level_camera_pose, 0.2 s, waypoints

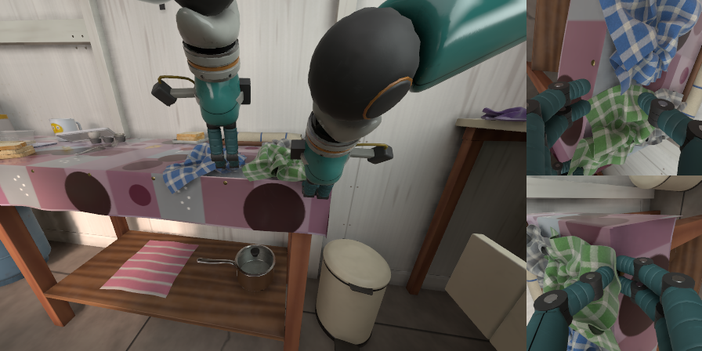R 97 130 324, 11 67 73, -8 74 -67, 0, tips 0 -9 147, 12 8 147, -12 6 147. L -67 65 337, -6 77 63, -8 -64 77, 46, tips 0 32 146, 12 -31 147, -12 -31 147. Base. Head 9 20. Camera 938, 0 35 94, 100 0 0
R524532331511567573492574433000t500500500i500500500m500500500 L483516334494577563492436577046t500500500i500500500m500500500 B500500500 E500500

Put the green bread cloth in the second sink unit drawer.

R524532332511567573492574433000t500507499i500495500m500496499 L483516334494577563492436577045
